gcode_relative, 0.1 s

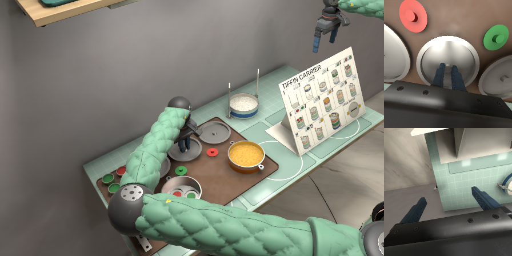R 732 -520 240, 0 0 -100, 1 100 0, 110. L 833 204 23, 0 0 -100, 7 100 0, 17. Base. Camera 65 690 946, 61 -42 -67, -62 -78 -8

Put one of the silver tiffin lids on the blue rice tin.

T2 G91 G1 X0.0 Y-1.9 Z6.8 A0.0 B0.0 C0.0 S0.0
